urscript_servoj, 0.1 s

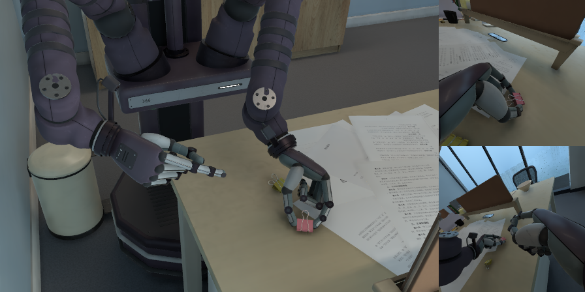R joints 14 39 0 80 62 55 -41, 666 -152 164, -14 88 -46, 99 16 0, 0, tips 34 89 105, 29 118 140, 6 32 67, -9 29 61, -21 30 56. L joints -16 57 1 85 73 -44 -6, 756 48 14, 60 -32 -73, -47 -88 -1, 14, tips 16 -20 139, 14 -61 140, 7 -37 66, -9 -37 58, -23 -36 52. Torso joints 425. Camera 1271 -333 633, -77 29 -57, 35 94 0
servoj([0.2358, 0.6756, -0.0085, 1.3889, 1.0780, 0.9608, -0.7206]) # right
rq_move(255) # right
set_thumb([0.034, 0.089, 0.105]) # right
set_index([0.029, 0.118, 0.140]) # right
set_middle([0.006, 0.032, 0.067]) # right
set_ring([-0.009, 0.029, 0.061]) # right
set_little([-0.021, 0.030, 0.056]) # right
servoj([-0.2759, 0.9919, 0.0160, 1.4846, 1.2708, -0.7642, -0.1041]) # left
rq_move(223) # left
set_thumb([0.016, -0.020, 0.139]) # left
set_index([0.014, -0.061, 0.140]) # left
set_middle([0.007, -0.037, 0.066]) # left
set_ring([-0.009, -0.037, 0.058]) # left
set_little([-0.023, -0.036, 0.052]) # left
set_torso([0.425])

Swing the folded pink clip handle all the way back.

set_thumb([0.035, 0.088, 0.106]) # right
set_index([0.029, 0.117, 0.140]) # right
set_middle([0.006, 0.031, 0.068]) # right
servoj([-0.2758, 0.9896, 0.0165, 1.4869, 1.2707, -0.7631, -0.1040]) # left
rq_move(187) # left
set_thumb([0.016, -0.004, 0.139]) # left
set_index([0.014, -0.079, 0.140]) # left
set_middle([0.007, -0.036, 0.071]) # left
set_ring([-0.009, -0.035, 0.062]) # left
set_little([-0.023, -0.034, 0.056]) # left
